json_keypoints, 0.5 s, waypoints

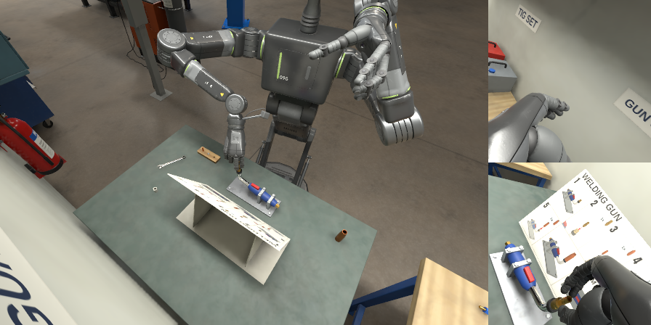R 419 -79 178, 0 0 -100, 93 37 0, 17, tips 14 32 124, 24 62 125, 6 65 126, -10 41 62, -21 39 57. L 489 149 659, 76 -57 -31, -61 -79 -4, 96, tips 15 12 123, 21 -106 124, 4 -106 125, -13 -107 122, -28 -104 102. Base. Camera 916 159 878, -57 -25 -79, -42 91 1
{"right": {"points": [419.0, -79.1, 298.1, 401.6, -86.1, 178.2, 435.6, -72.5, 178.0], "thumb": [14.3, 31.9, 123.8], "index": [23.6, 62.0, 125.4], "middle": [6.3, 65.0, 125.6], "ring": [-10.0, 41.4, 62.2], "little": [-21.3, 39.5, 57.2]}, "left": {"points": [397.6, 217.3, 696.6, 454.2, 103.3, 657.0, 524.5, 195.4, 661.9], "thumb": [15.0, 12.0, 123.1], "index": [21.1, -105.7, 124.2], "middle": [4.0, -106.2, 125.3], "ring": [-12.6, -106.9, 121.5], "little": [-28.1, -104.4, 102.2]}, "base": [0.0, 0.0, 0.000]}

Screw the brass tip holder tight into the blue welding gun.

{"right": {"points": [419.5, -81.9, 298.2, 410.6, -97.3, 178.1, 428.5, -65.7, 178.2], "thumb": [15.2, 30.9, 124.8], "index": [23.4, 62.0, 125.4], "middle": [6.2, 63.1, 125.4], "ring": [-10.0, 41.3, 64.8], "little": [-21.3, 39.5, 58.8]}, "left": {"points": [397.8, 217.4, 696.2, 454.4, 103.4, 656.4, 524.6, 195.7, 661.3]}, "base": [0.0, 0.1, 0.000]}
